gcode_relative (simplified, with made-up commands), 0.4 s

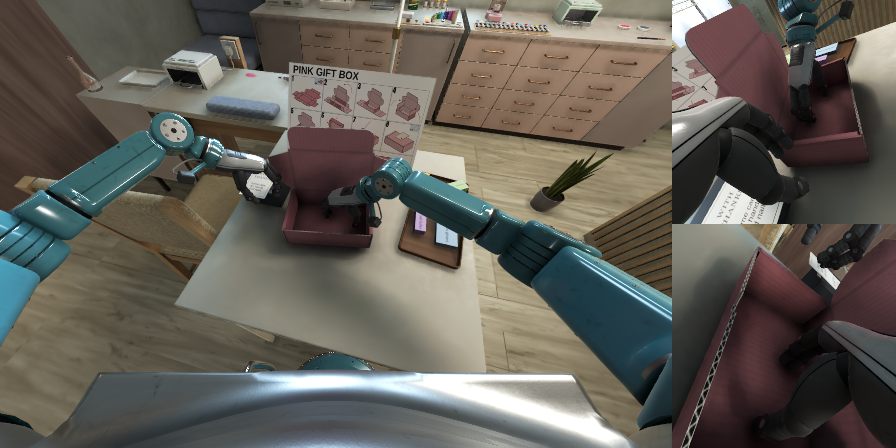R 523 -15 797, 1 0 -100, 44 90 1, 69, tips 15 5 124, 22 90 125, 4 89 125. L 533 182 887, -16 -19 -97, -44 89 -11, 36, tips 15 -21 125, 21 -73 126, 4 -72 126. Base. Head 0 56. Camera 148 0 1322, 56 0 -83, 0 -100 0

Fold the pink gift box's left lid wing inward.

T1 G91 G1 X0.0 Y0.0 Z0.0 A0.0 B0.0 C0.0 S69.8
T1 M100 (index) -1.1 -0.7 0.0
T2 G91 G1 X18.4 Y28.0 Z11.1 A-0.1 B12.6 C26.5 S36.3
